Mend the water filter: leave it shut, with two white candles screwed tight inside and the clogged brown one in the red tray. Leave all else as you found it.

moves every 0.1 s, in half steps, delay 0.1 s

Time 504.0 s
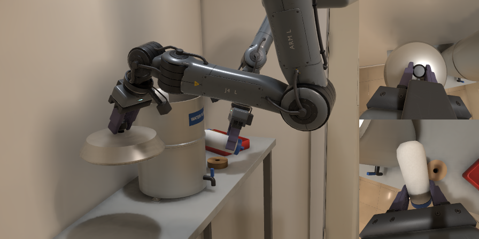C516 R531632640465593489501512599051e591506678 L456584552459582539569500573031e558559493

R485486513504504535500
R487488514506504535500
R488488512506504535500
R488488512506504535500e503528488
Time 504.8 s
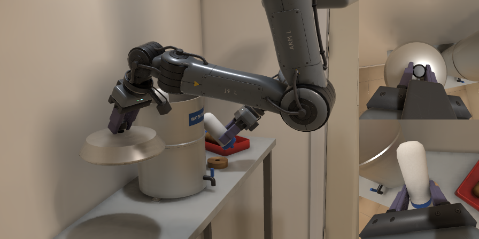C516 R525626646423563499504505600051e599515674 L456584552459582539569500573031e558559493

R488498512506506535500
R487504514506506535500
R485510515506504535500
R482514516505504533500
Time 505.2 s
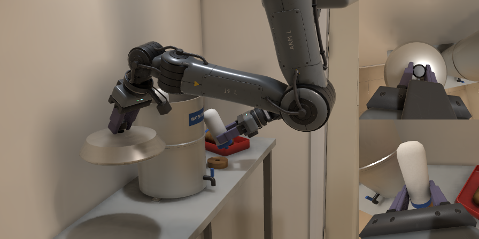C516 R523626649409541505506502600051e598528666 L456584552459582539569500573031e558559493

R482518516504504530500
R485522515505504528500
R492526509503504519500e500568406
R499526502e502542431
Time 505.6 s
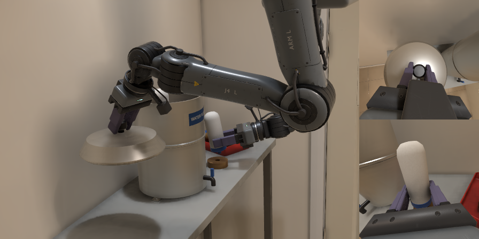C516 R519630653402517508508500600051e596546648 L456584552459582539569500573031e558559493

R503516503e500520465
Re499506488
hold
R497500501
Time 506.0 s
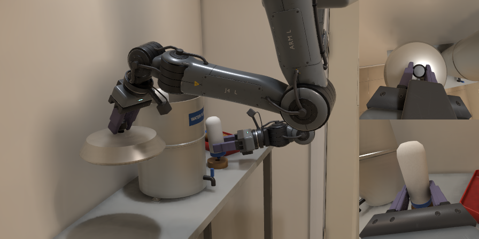C516 R519634653401515509509501600051e596552638 L456584552459582539569500573031e558559493

hold
R496498500501500503500
R481492503503500512500e487524449
R493498501503500512500
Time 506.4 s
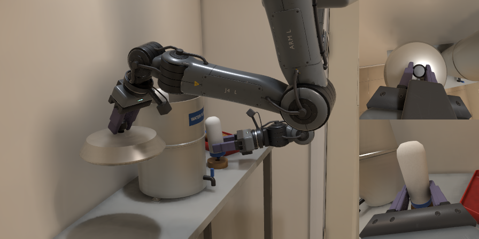C516 R519634653401514509509500600051e596552637 L456584552459582539569500573031e558559493

R508516497
R510518498500502504500
R507506503500502509500e489510465
R502500505502500510500e490504483
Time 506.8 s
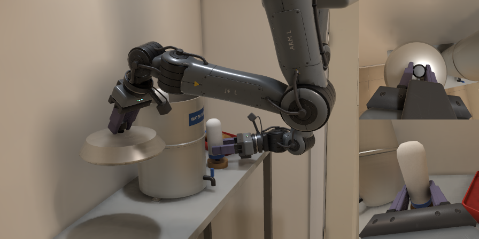C516 R519636653401508509509500600051e592559621 L456584552459582539569500573031e558559493

R500504504
R499508502
R499510502
R497510501
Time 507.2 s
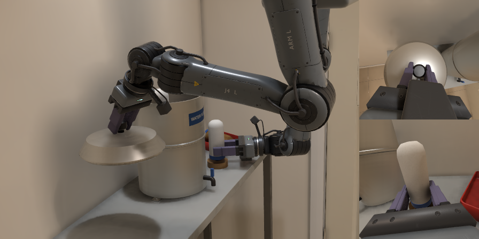C516 R519637653400503509509499600051e591560618 L456584552459582539569500573031e558559493

R497510501
R499508502
hold
R500498500
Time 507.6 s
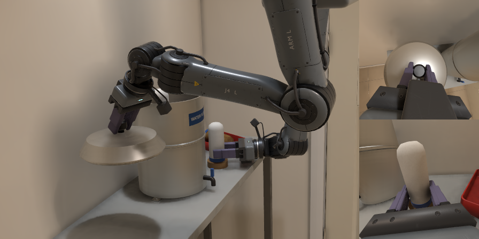C516 R519638653400503509509499600051e589560618 L456584552459582539569500573031e558559493

hold
R500500500500500500500
hold
hold
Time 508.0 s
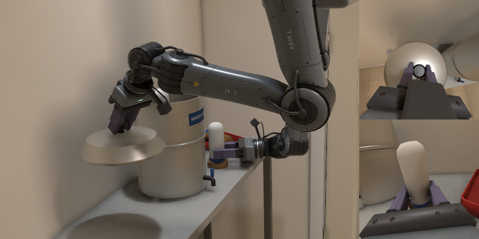C516 R519638653400503509509499600051e589560618 L456584552459582539569500573031e558559493

hold
R500500500500500500517
hold
hold
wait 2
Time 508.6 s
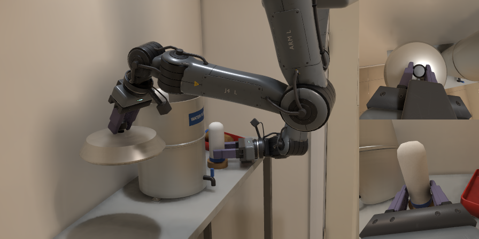C516 R519638653400503509509499600063e589560618 L456584552459582539569500573031e558559493

hold
hold
Re517498505
Re534496513
Re536496513
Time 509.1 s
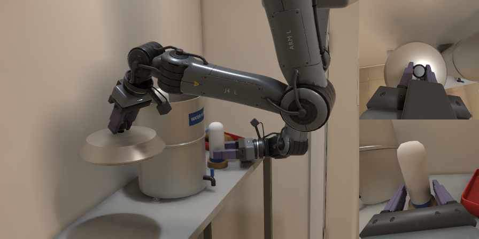C516 R519638653400503509509499600068e591559619 L456584552459582539569500573031e558559493

Re532496512
R497498503500500496500
R494496504500500485500e561476551
R499494502500498476500
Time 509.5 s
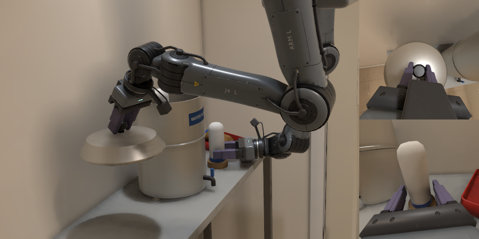C516 R519638653401504509509499600068e598558622 L456584552459582539569500573031e558559493

R504494500498496469500
R503494497500496465500
R502494496500496465500
R501492498498496464500
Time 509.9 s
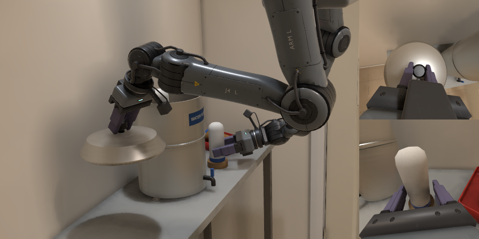C516 R519637654404526508507497600068e613547642 L456584552459582539569500573031e558559493

R501492498498496464500
R502492501500496465500
R501492498500494465500
R501492498500494465500
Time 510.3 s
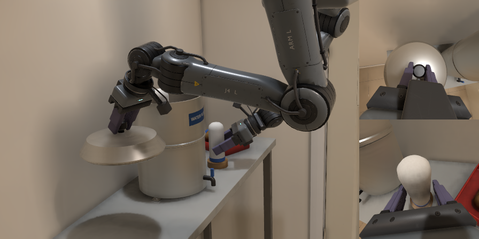C516 R520635653414551505504496600068e616534656 L456584552459582539569500573031e558559493

R500492500500496465500
R500492500498496464500
R501490498498496464500
R502490501500496465500
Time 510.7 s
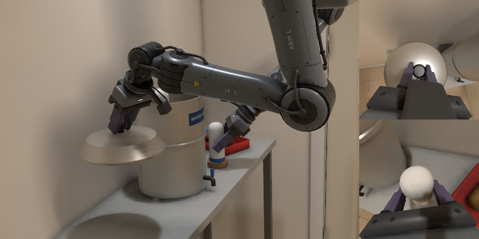C516 R520634653431572502499496600068e614525665 L456584552459582539569500573031e558559493

R502492501500496465500
R502492501500496465500
R502490501498496464500
R503490499498498464500
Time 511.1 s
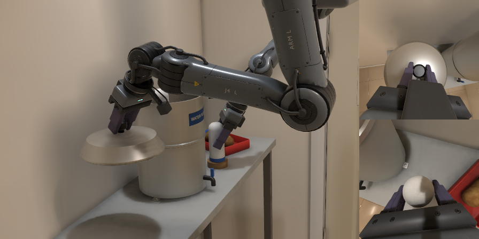C516 R521632653452588501495496600068e610521669 L456584552459582539569500573031e558559493

R501490498500498465500
R501490498500496465500
R500490500498496464500
R500492500497498466500
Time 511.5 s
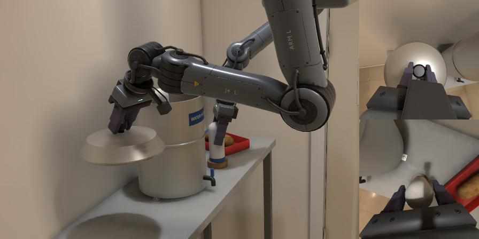C516 R522629653477597501491497600068e600522670 L456584552459582539569500573031e558559493

R501492498498498471500
R501494498499498478500
R499498497501500487500
R499500497500500496500
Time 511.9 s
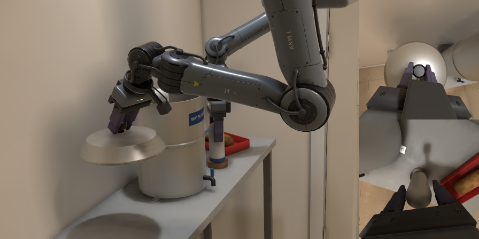C516 R522627653498600500489500599068e588525669 L456584552459582539569500573031e558559493

hold
R500500500500500500460
R498500499500500500460
R498502499500500500460
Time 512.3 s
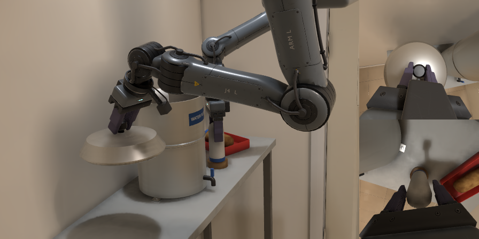C516 R522627653500600500489500599068e587525668 L456584552459582539569500573031e558559493

R500502500500500500460
R500500500500500500490
R500500500500500500490
R500500500500500500490
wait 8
R502484501
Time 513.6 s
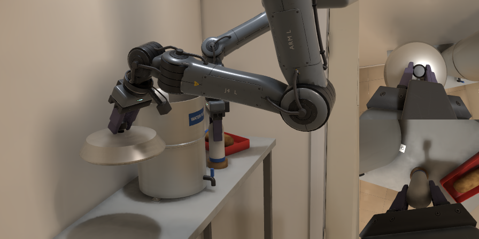C516 R522627653500600500489500599051e587525668 L456584552459582539569500573031e558559493

R500464500
R494442504500494500500
R491426505500484500500
R487412505500474500500e491456526
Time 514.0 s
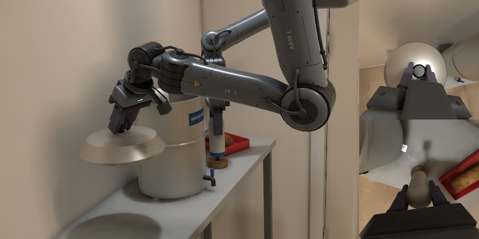C516 R522620653500600500487500599051e588523670 L456584552459582539569500573031e558559493

R483404504500468500500e481438533
R482400505500466500500e477426533
R483398504500464500500e476424529
R485400504500464500500e479428523
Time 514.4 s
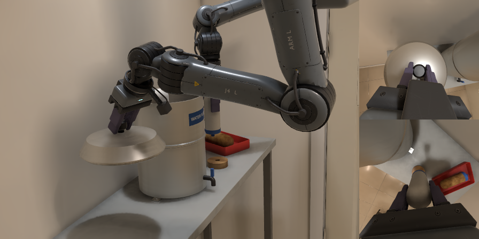C516 R519600654499600500465500594051e585510677 L456584552459582539569500573031e558559493

R485400504501464498500e478424521
R483400504499464497500e479424517
R482400505498464499500e479418513
R482400505500464500500e483412510
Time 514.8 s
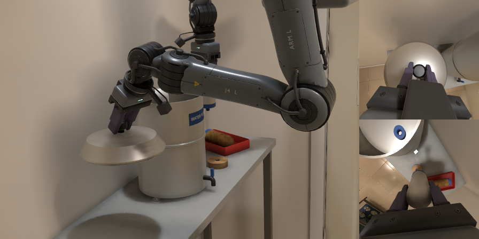C516 R516578654500600500441500581051e580494681 L456584552459582539569500573031e558559493

R481402503500464500500e482412505
R477414492500464500500e478418499
R469428480500464500500e465430491
R460452461500466500500e451446487
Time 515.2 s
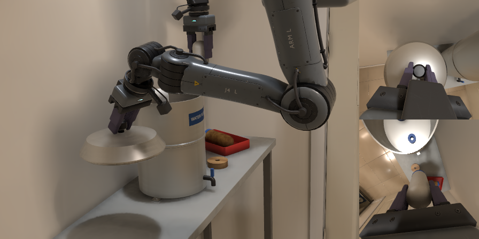C516 R512557654500600500421500561051e577475683 L456584552459582539569500573031e558558493

R451472442500466500500e433452479
R442488427500464500500e416444468
R440500422500464500500e409452458
R443504425500466500500e417474460
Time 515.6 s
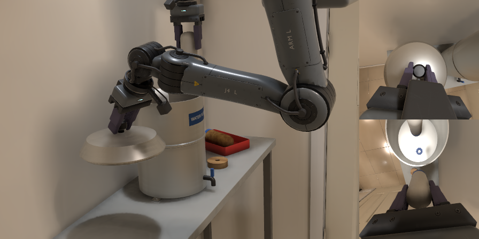C516 R502551642500600500407500538051e562463678 L456584552459582539569500573031e558559493

R450510435500466500500e427492462
R464524452499466502500
R480540472499466502500
R492552488500466500500
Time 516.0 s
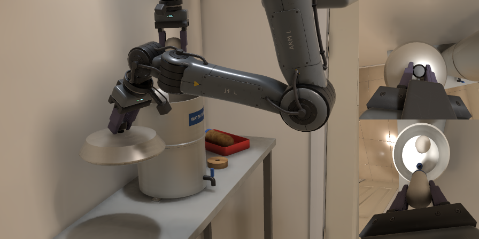C516 R491554628500600500401500512051e546460669 L455584552459582539569500573031e558559493

R497560497500464500500
R498562499500464500500
R499562502500466500500
R499556502500476500500
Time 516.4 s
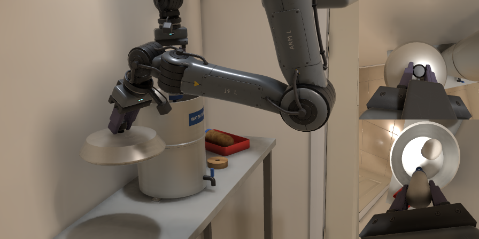C516 R490567626500600500401500484051e542466667 L456584552459582539569500573031e558559493

R500550500500486500500
R500540500
R500530500
R499514502
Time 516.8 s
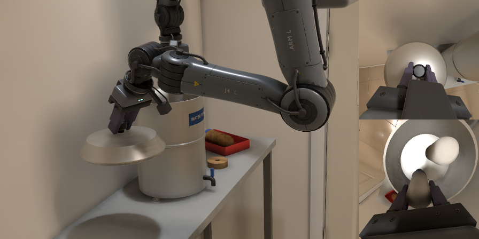C516 R490579626500600500404500472051e539473666 L456584552459582539569500573031e558559493

hold
hold
hold
hold
R500502500
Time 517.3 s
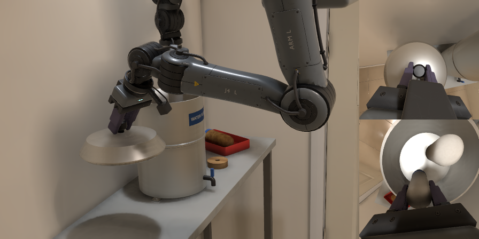C516 R490581626500600500404500472051e539474666 L456584552459582539569500573031e558559493

R500506500499498502500
R498508499
R498508499
R498510499
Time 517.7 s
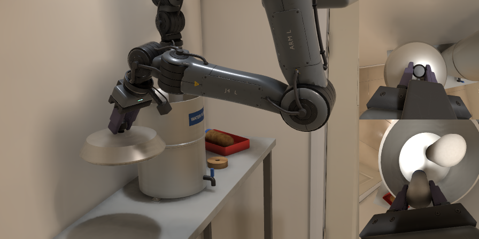C516 R490582626499600500404499471051e539475666 L456584552459582539569500573031e558559493

R500510500
R499510502500500500500
R499510502
R499508502
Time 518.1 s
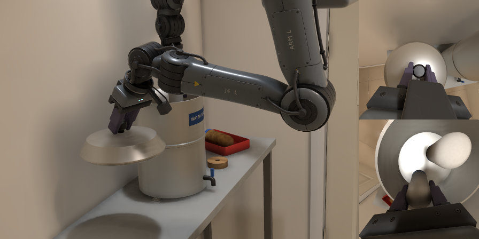C516 R490585626500600500404500471051e538476666 L456584552459582539569500573031e558559493

R499498502
hold
hold
hold
hold
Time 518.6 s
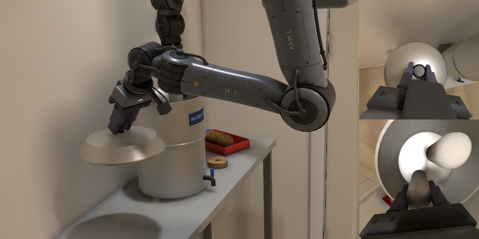C516 R490585626500600500404500471051e538476666 L456584552459582539569500573031e558559493

hold
R499498502500544500500
R499498502500588500500
R499498502500604500500
R499500502500604500500
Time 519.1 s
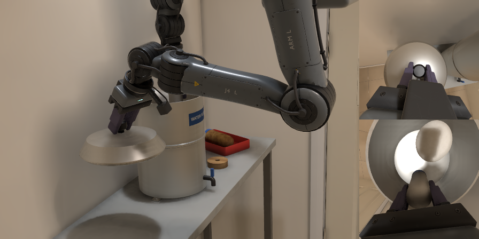C516 R490585626500600500400500504051e539479666 L456584552459582539569500573031e558559493

R499500502500604500500
R499500502500604500500
R499500502500604500500e505516502
R499500502500604500500
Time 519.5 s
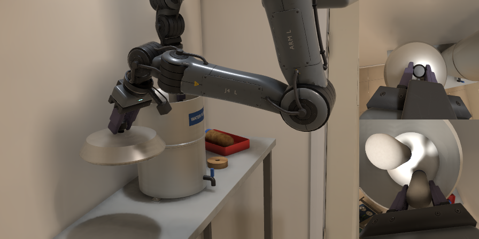C516 R490585626500600500433500574051e541484668 L456584552459582539569500573031e558559493

R499500502500602500500
R499500502500604500500
R499500502500604500500
R499500502500604500500e502502501
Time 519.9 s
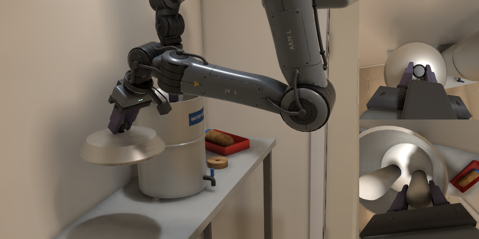C516 R490585626500600500516500599051e543488668 L456584552459582539569500573031e558559493

R499500502500604500500e498494499
R499500502500604500500
R499500502500604500500e500502500
R499500502500604500500e499490502
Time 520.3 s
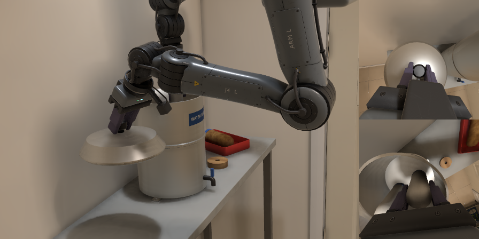C516 R490585626500600500582500557051e543489668 L456584552459582539569500573031e558559493

R499500502500604500500
R499500502499604502500e498496499
R499500502499604502500
R499500502499604502500e504506502
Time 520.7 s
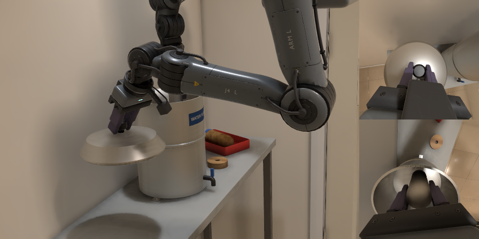C516 R490585626500600500598500481051e543488668 L456584552459582539569500573031e558559493

R499498502499604502500e498498499
R499498502499602502500e498496499
R497498501499604502500
R497498501499604502500e500500500
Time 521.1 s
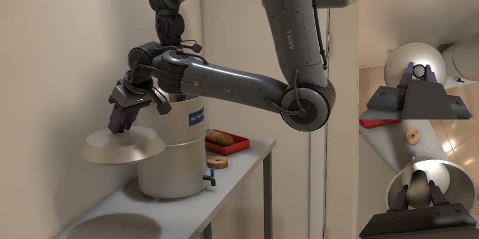C516 R490585626500600500556500417051e543489668 L456584552459582539569500573031e558559493

R499498502499604502500e501492503
R499498502499604502500
R499498502499604502500
R499500502500596500510
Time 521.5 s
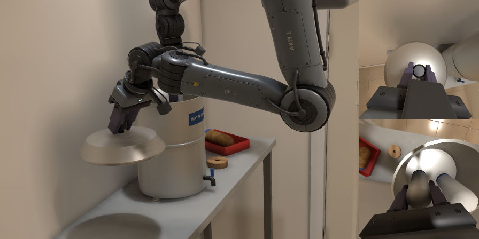C516 R490585626500600500479500402051e543490668 L456584552459582539569500573031e558559493

R499500502500560500509
hold
hold
hold
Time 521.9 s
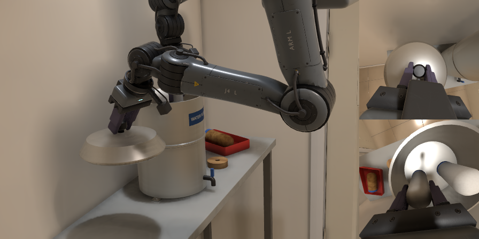C516 R490585626500600500445500416051e544493668 L456584552459582539569500573031e558559493

hold
R499500497499492502500e501490503
R498500499499456502500
R500500500500416500500
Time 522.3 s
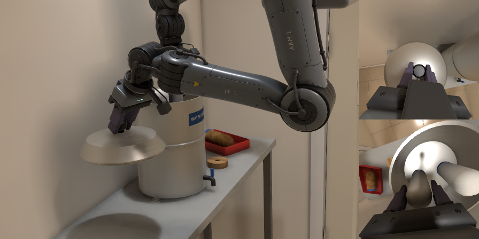C516 R490585626499600500451499413060e544492668 L456584552459582539569500573031e558559493

R500500500500398500500
R498500499500394500500e494478499
R500500500502394501500
R500500500500394500500
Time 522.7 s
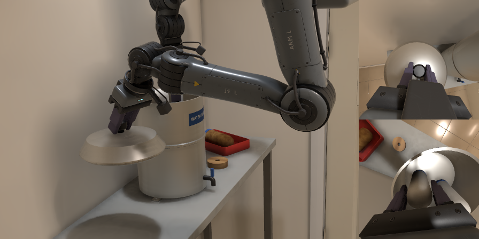C516 R490585626500600499516500401060e543488668 L456584552459582539569500573031e558559493

R500500500500394500500e491482496
R498500499500394500500
R500500500500394500500
R500500500502396501500e493476497
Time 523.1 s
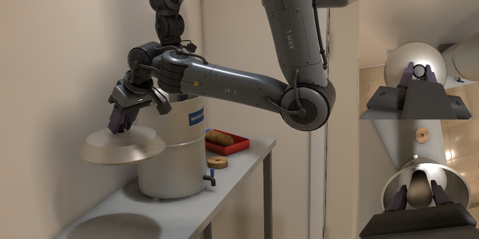C516 R490585626500600500583500444060e541484668 L456584552459582539569500573031e558559493

R500498500502396501500
R500498500500394500500
R500500500500394500500e490474493
R500500500500394500500
